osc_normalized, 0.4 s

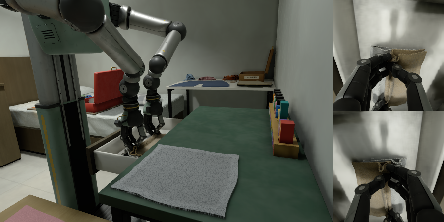R 349 -70 781, 0 0 -100, -100 0 0, 2, tips 0 -6 143, 23 3 144, 0 14 147, -23 4 144. L 352 98 780, -1 0 -100, 100 0 -1, 1, tips 0 5 143, 23 -2 144, 0 -13 148, -23 -4 144. Base. Camera 802 -735 1121, -40 88 -25, 91 40 -5

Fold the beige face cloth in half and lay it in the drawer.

[-0.017, 0.001, -0.004, 0.000, 0.000, 0.000, 1.00, 0.000, 0.000, 0.000, 0.000, 0.000, 0.000, 0.000, 0.000, 0.000, 0.000, 0.000, 0.000, -0.010, -0.002, -0.007, 0.000, 0.000, 0.000, 1.00, 0.000, 0.000, 0.000, 0.000, 0.000, 0.000, 0.000, 0.000, 0.000, 0.000, 0.000, 0.000, 0.000, 0.000, 0.000]
